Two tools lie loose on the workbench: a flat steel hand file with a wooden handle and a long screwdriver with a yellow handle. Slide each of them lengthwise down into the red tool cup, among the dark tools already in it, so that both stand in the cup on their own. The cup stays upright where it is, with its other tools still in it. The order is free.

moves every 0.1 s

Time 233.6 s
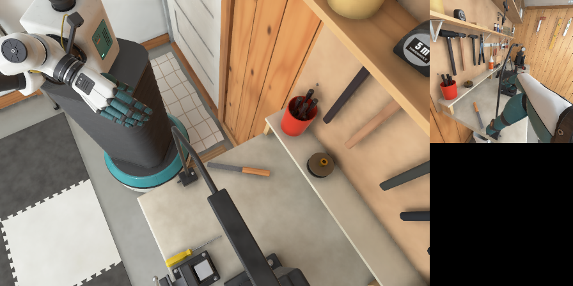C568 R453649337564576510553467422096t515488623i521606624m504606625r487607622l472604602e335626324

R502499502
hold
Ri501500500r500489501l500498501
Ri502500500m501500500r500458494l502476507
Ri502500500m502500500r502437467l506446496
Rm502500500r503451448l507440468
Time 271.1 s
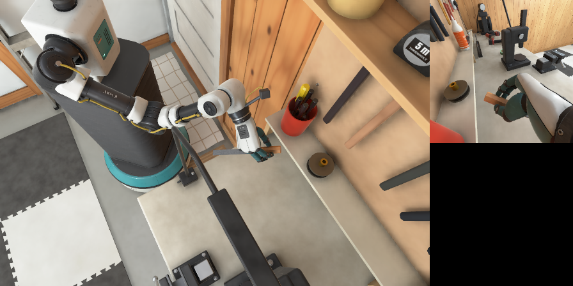C568 R543708330568573493490500400016t515531624i524562625m505562625r490543556l478542551e447721363

R508461513500498481500
R507462513500497481500
R507462513500497481500
R506461513500497480500i497485494
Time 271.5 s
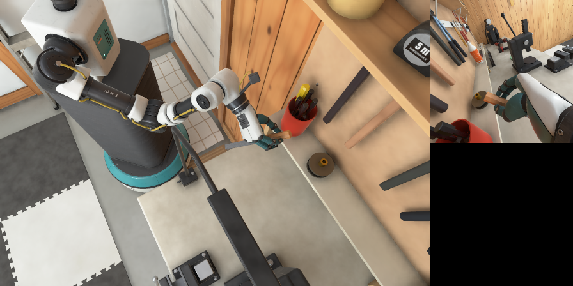C568 R547692335585553497494503400016t515531624i524562625m505562625r490543556l478542551e447721365

R506461513500497480500
R505462513500497481500
R505462513500497481500
R504462512500496481500
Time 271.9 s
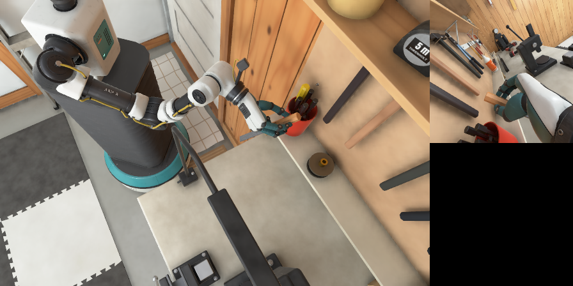C568 R550676340596529500499505400016t514531624i523562625m505562625r490543556l478542551e448721367

R504461513500496481500
R504461513500496481500
R503461513500497481500
R503462513500496481500
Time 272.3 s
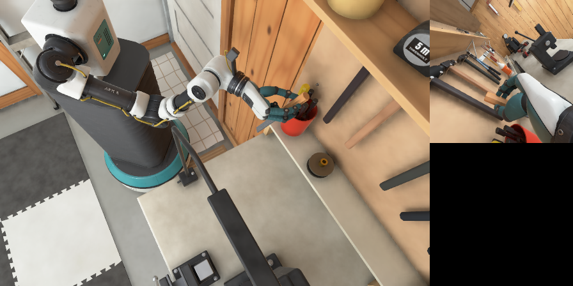C568 R552662344600505505505505400016t514531624i523562625m505562625r490543556l478542551e449719369

R503463513500496481500
R503465513500495481500
R504467513501494481500
R505474512501494484500
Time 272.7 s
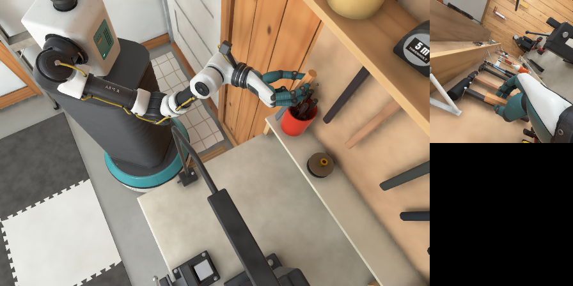C568 R554645349596476512513503401016t514531624i523562625m505562625r490543556l478542551e451717370

R505480510501494488500
R503489507500496493500
R500494503
hold
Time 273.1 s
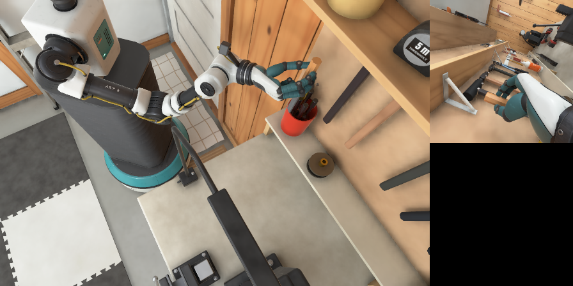C568 R556640352592465517519502402016t514531624i523562625m505562625r490543556l478542551e452715370

hold
hold
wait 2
R500499502
hold
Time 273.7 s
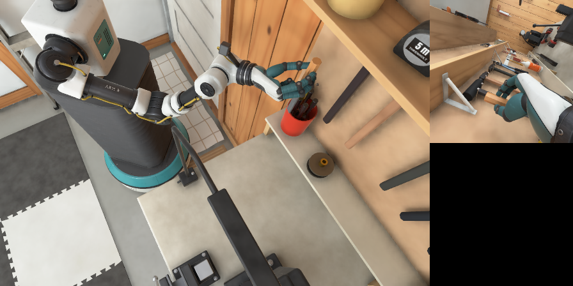C568 R556640352592465517519502402016t514531624i523562625m505562625r490543556l478542551e452715370

hold
hold
R506505505500500497500
R511513507501500494500
R510519507
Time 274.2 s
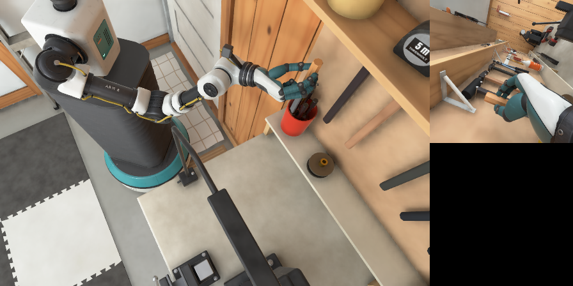C568 R557642353591463517519502402016t514531624i523562625m505562625r490543556l478542551e451716371

R503519504500500498500
R498518501
R496516500
R497516501
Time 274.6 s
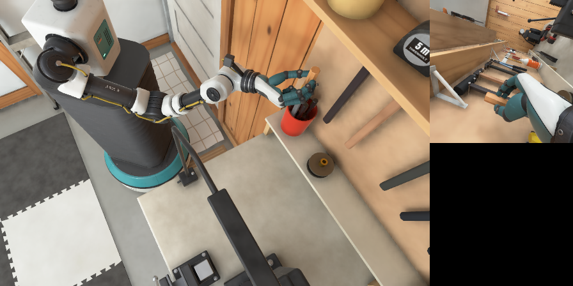C568 R559651353590460517519502402016t514531624i523562625m505562625r490543556l478542551e448721373

R499517502
R500522502
R500527502
R500530502
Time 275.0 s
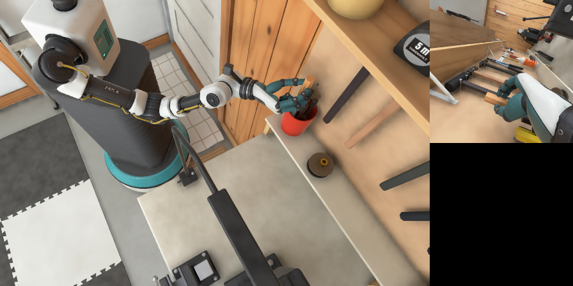C568 R559660353590460517519502402016t514531624i523562625m505562625r490543556l478542551e445725374

R500529502
R500525502
R500520502t502528488m500487494
R499517502
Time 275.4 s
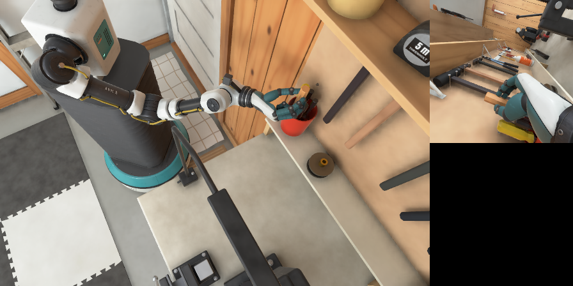C568 R559671354590460517519502402016t514531624i523562625m505562625r490543556l478542551e441729376

R499514502
R499508501
hold
hold
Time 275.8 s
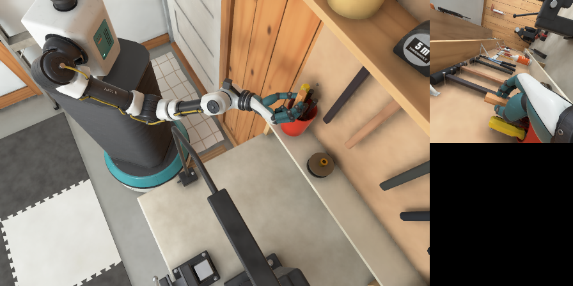C568 R559676354590460517519502402016t513531624i523562625m506562625r490543556l478542551e440731377

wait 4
R499497501
Rt504528489
hold
hold
R499498502t502515496i499492498m500493498
Rt499500500i500499500m500499500
Rt500498500i500502500m500502500
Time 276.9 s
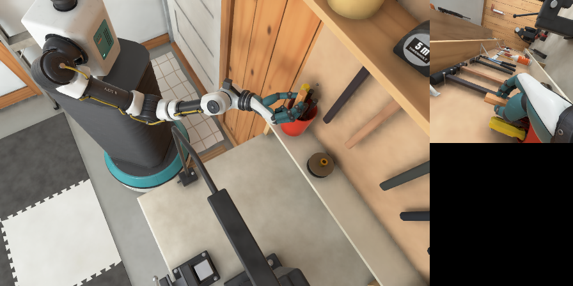C568 R559676354590460517519502402018t513529624i523562625m506562625r490543556l478542551e440731377

Rt500497500i500504500m500504500
Rt501493500i500510500m500509500r500499502l500499501
Rt502493500m500508500r500496503l500500503
Rt501495500r500499505l500499504
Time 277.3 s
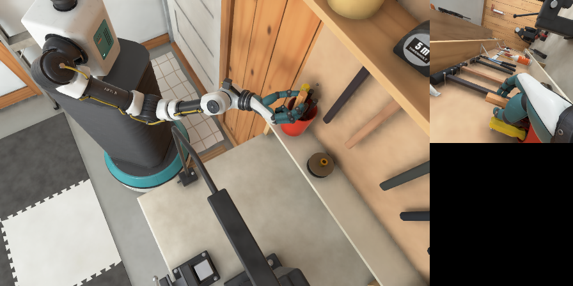C568 R559676354590460517519502402033t514522624i523571625m506570625r490541558l478541552e440731377

Rt501499500r500499503
Rr500501505l501498505
Ri501500500l501498503
Rr500501503l501499503
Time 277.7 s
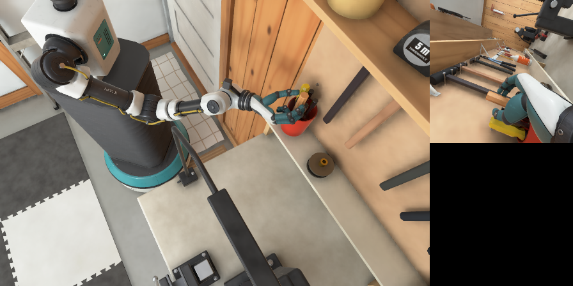C568 R559676354590460517519502402036t515521624i523572625m506572625r490541563l478540557e440731377

Rr500500502
Rl500500501
R497497501t500493500i500507500m501507500r500499501
R486492499t500483500i500517500m501517500r500499501
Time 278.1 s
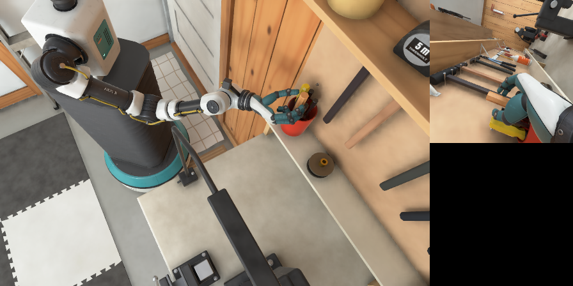C568 R558675354590460517519502402044t515518624i524576625m506576625r490541565l479539559e440731377

R473486497
R464480495
R462477495
R463470495
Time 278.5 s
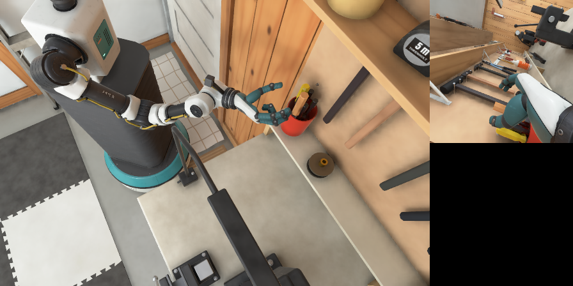C568 R546669351590460517519502402069t515505624i524589625m507589625r490540566l479539559e434736374

R465465496
R468464496
R473469497
R483480499
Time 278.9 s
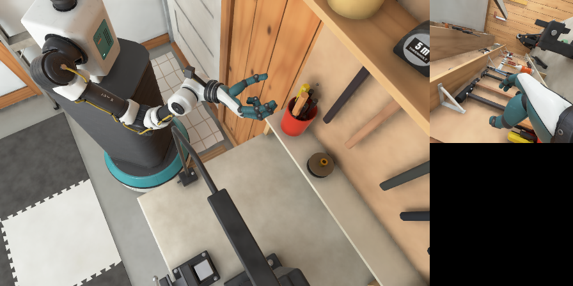C568 R532655349590460517519502402070t515504624i524589625m507589625r490540566l479539559e433736368

R493491501
hold
hold
hold
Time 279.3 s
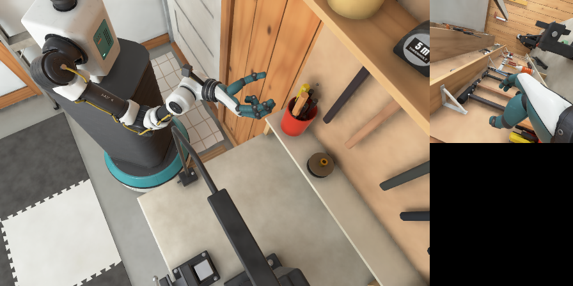C568 R532654349590460517519502402070t515504624i524589625m507589625r490540566l479539559e433736368

hold
hold
hold
hold
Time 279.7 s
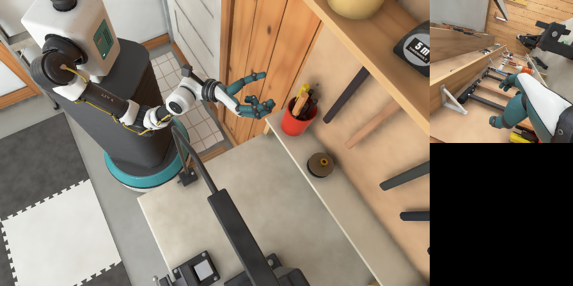C568 R532654349590460517519502402070t515504624i524589625m507589625r490540566l479539559e433736368

hold
hold
hold
hold
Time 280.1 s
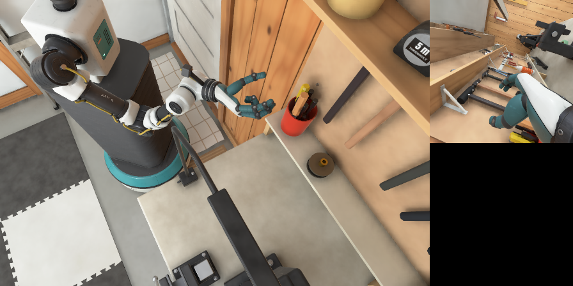C568 R532654349590460517519502402070t515504624i524589625m507589625r490540566l479539559e433736368

done
